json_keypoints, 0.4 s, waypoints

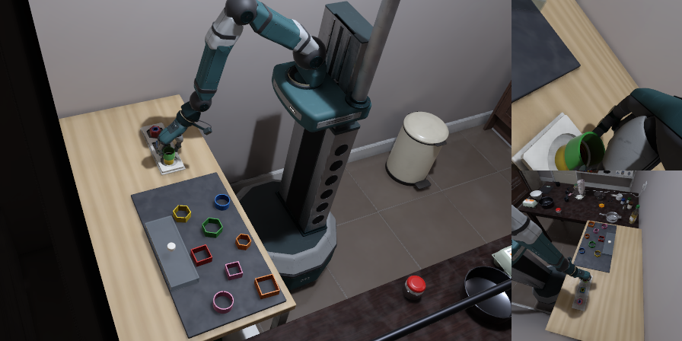R 559 -26 862, 1 -12 -99, 100 9 0, 25, tips 15 18 124, 15 73 125, 7 43 69. Base. Camera 1026 1269 2287, -37 -57 -73, -89 43 12
{"arm": {"points": [557.5, -11.3, 981.2, 536.3, -27.8, 862.1, 581.3, -23.7, 862.1], "thumb": [15.1, 17.8, 124.5], "index": [15.1, 72.7, 125.1], "middle": [6.7, 43.3, 69.0]}, "base": [0.0, 0.0, 0.000]}

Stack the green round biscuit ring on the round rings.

{"arm": {"points": [557.4, -10.4, 963.6, 543.6, -26.3, 844.5, 574.0, -23.5, 844.5], "thumb": [15.2, 21.9, 124.3], "index": [15.9, 69.4, 125.3], "middle": [6.7, 43.3, 69.5]}, "base": [0.1, 0.0, 0.000]}
